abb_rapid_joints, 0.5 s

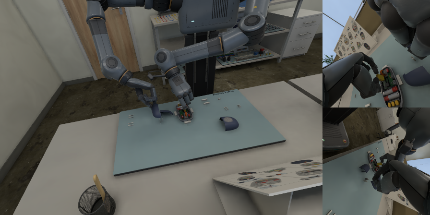R joints 63 96 -107 104 -12 37 18, 477 -305 847, 51 15 -85, -30 95 -2, 0, tips 19 54 118, 25 65 125, 6 44 75, -13 40 67. L joints 67 -4 -89 78 33 -109 113, 459 -152 819, 0 26 -97, -94 -34 -9, 3, tips 16 -31 107, 25 -57 109, 6 -45 65, -13 -42 58. Torso joints 639. Base. Camera 992 -180 1259, -77 -11 -63, -3 99 -14
T_ROB_R: MoveAbsJ [63.4,96.4,-107.2,104.4,-12.1,37.3,17.7], vmax, fine, tool0;
T_ROB_R: g_MoveTo 0.0;
T_ROB_R: Set_thumb [19.0,53.7,117.5];
T_ROB_R: Set_index [25.1,64.9,125.2];
T_ROB_R: Set_middle [5.6,43.8,74.8];
T_ROB_R: Set_ring [-13.1,40.2,66.5];
T_ROB_L: MoveAbsJ [66.8,-4.3,-89.4,77.8,32.9,-108.8,112.6], vmax, fine, tool0;
T_ROB_L: g_MoveTo 2.7;
T_ROB_L: Set_thumb [16.5,-31.4,107.3];
T_ROB_L: Set_index [24.8,-56.5,109.0];
T_ROB_L: Set_middle [5.6,-44.7,65.3];
T_ROB_L: Set_ring [-13.4,-41.7,58.3];
Set_torso [639.1];
Set_base [0.0,0.0,0.0];

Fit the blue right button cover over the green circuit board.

T_ROB_R: MoveAbsJ [63.5,96.6,-107.2,104.5,-12.2,37.4,17.9], vmax, fine, tool0;
T_ROB_R: Set_thumb [20.6,56.5,116.3];
T_ROB_R: Set_index [25.0,60.0,124.0];
T_ROB_R: Set_middle [5.6,43.7,74.0];
T_ROB_R: Set_ring [-13.3,39.8,65.8];
T_ROB_L: MoveAbsJ [69.3,-3.6,-92.1,77.9,37.7,-105.2,114.3], vmax, fine, tool0;
T_ROB_L: g_MoveTo 0.0;
T_ROB_L: Set_thumb [17.4,-35.9,105.5];
T_ROB_L: Set_index [23.8,-52.4,106.8];
T_ROB_L: Set_middle [5.6,-44.7,65.2];
T_ROB_L: Set_ring [-13.2,-41.4,58.5];
Set_torso [638.0];
